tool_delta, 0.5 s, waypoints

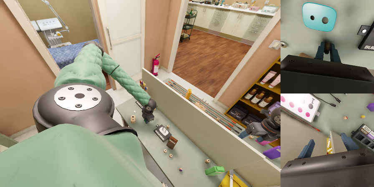R 580 594 234, 0 100 0, 99 0 -14, 84. L 45 839 478, -12 99 -7, 48 0 -88, 18. Base. Head 53 46. Camera 1677, 0 72 69, 100 1 0

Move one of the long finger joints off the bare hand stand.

R499500500500500501500 L499500492500499499522 B500500500 E500500
